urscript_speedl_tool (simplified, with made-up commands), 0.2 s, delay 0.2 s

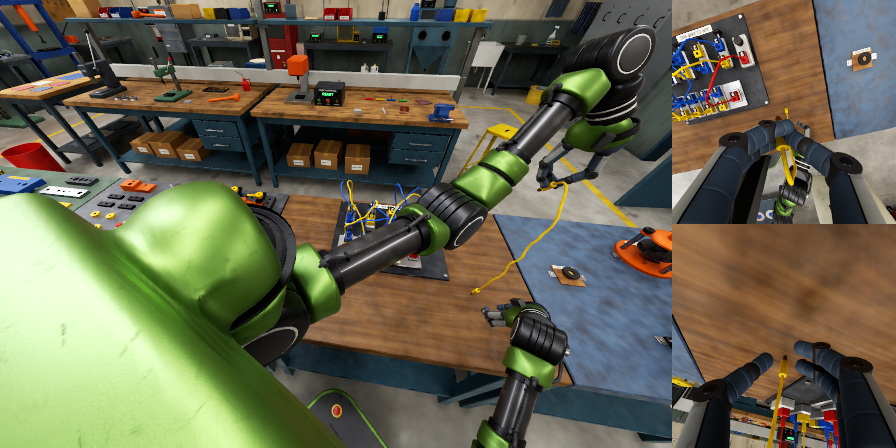R 484 675 284, 3 86 50, -93 21 -30, 23, tips 0 -20 145, 12 19 146, -12 20 147. L 501 305 429, 0 100 7, 88 4 -48, 0, tips 0 8 144, 12 2 143, -12 -13 146. Base. Head 49 46. Camera 736, 0 72 69, 100 0 0

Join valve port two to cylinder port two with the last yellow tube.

right: speedl(in_tool([-0.018, 0.004, 0.021, 0.03, -0.07, 0.01]), a=5)
right: rq_move(209)
right: set_thumb([0.000, 0.000, 0.000])
right: set_index([0.000, 0.000, 0.000])
right: set_middle([0.000, 0.000, 0.000])
left: speedl(in_tool([0.000, 0.000, 0.000, 0.00, 0.00, 0.00]), a=5)
left: rq_move(255)
left: set_thumb([0.000, 0.000, 0.000])
left: set_index([0.000, 0.000, 0.000])
left: set_middle([0.000, 0.000, 0.000])
set_base([0.000, 0.000, 0.00])
set_head([0.00, 0.00])
